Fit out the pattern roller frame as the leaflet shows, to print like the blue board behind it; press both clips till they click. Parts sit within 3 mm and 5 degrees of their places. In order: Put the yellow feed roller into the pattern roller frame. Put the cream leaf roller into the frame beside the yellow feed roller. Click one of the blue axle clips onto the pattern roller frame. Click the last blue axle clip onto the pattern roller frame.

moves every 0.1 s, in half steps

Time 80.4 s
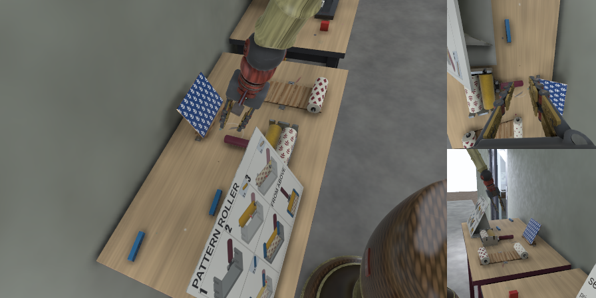C555 R485657379469594513412466532036e551505329

R432540439493498485500
R447556432492498481500
R462568428492498481500
R470572429493498482500
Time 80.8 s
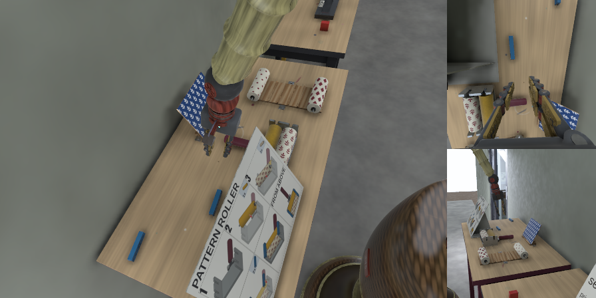C555 R474668366481598507407480532036e535514326

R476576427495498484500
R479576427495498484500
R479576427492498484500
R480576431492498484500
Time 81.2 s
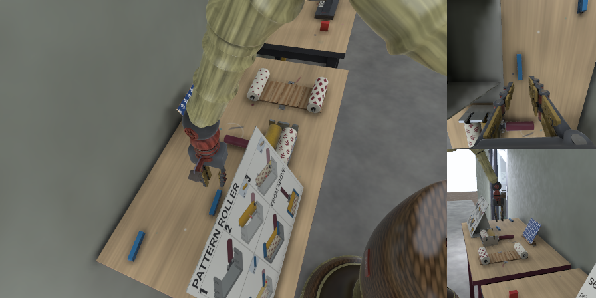C555 R468687348497600501405496531035e521527321

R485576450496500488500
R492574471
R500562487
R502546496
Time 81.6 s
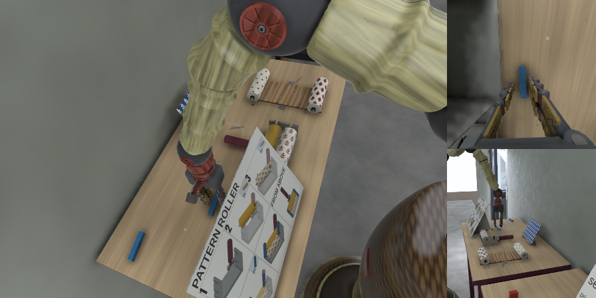C555 R467701342501600500405501531035e512540320

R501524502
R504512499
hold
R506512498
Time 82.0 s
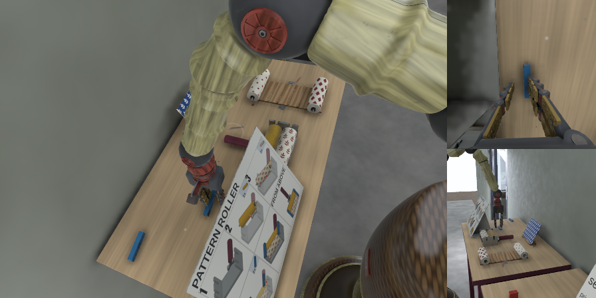C555 R466702342499600501405499531035e511541320

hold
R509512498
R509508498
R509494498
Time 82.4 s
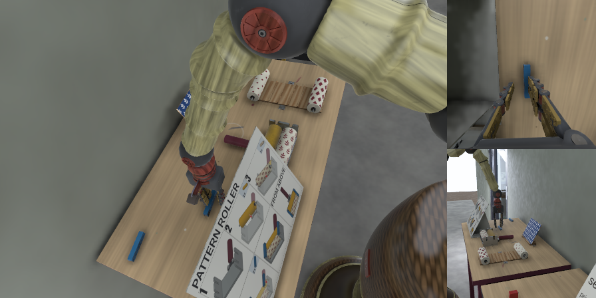C555 R466702342499600500405499531035e511541320

R504478499
R494460499
R486454499
R480466498500502500500
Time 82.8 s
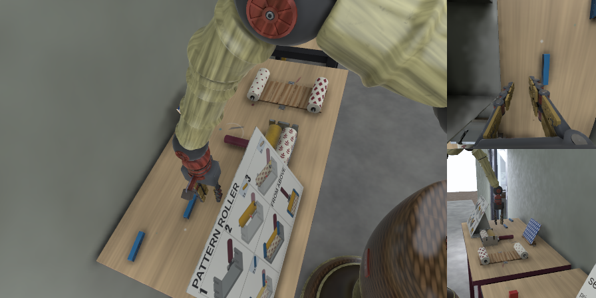C555 R464694342500600500405500531035e513536319

R482484500
R490496500
R499500498
hold
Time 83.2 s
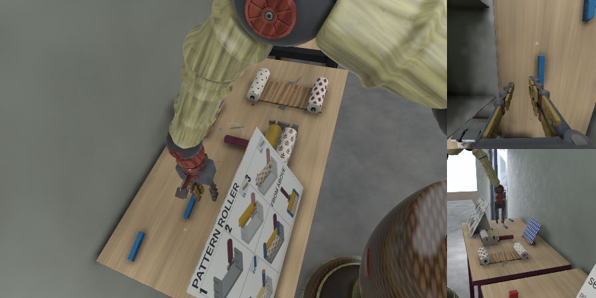C555 R462693342500600500405500532035e513535318

hold
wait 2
R501502502
hold
R501502502
